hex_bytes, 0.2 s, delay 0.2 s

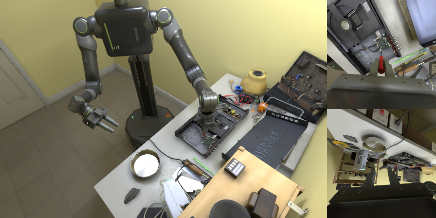R -304 655 528, 79 51 -33, 27 19 94, 35. L 144 716 528, 0 100 1, 13 1 -99, 16. Camera 846, -6 72 69, 100 9 0

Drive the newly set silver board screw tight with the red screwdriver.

800800800800800800AF180A7F98017F0817D8FFF4
